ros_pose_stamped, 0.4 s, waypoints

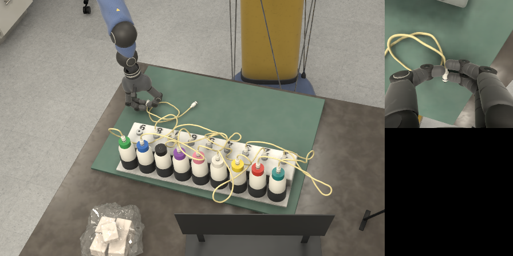R 766 -488 24, 1 10 -99, 0 -99 -10, 1, tips 0 -19 159, 15 2 159, -15 7 160. Base. Camera 2120 -38 1548, -63 -13 -77, -10 99 -8
pose: {position: {x: 0.7657, y: -0.4885, z: 0.0239}, orientation: {x: -0.999, y: 0.001, z: -0.003, w: 0.052}}
gripper: {position: 0.0007}
thumb: {thumb_x: 0.0000, thumb_y: -0.0187, thumb_z: 0.1591}
index: {index_x: 0.0152, index_y: 0.0016, index_z: 0.1592}
middle: {middle_x: -0.0152, middle_y: 0.0073, middle_z: 0.1602}
base: {forward: 0.0000, left: 0.0000, turn_left: 0.000}

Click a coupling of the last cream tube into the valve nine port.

pose: {position: {x: 0.7658, y: -0.4884, z: 0.0548}, orientation: {x: -0.999, y: 0.001, z: -0.003, w: 0.052}}
gripper: {position: 0.0000}
thumb: {thumb_x: 0.0000, thumb_y: -0.0077, thumb_z: 0.1531}
index: {index_x: 0.0152, index_y: -0.0039, index_z: 0.1560}
middle: {middle_x: -0.0152, middle_y: -0.0018, middle_z: 0.1552}
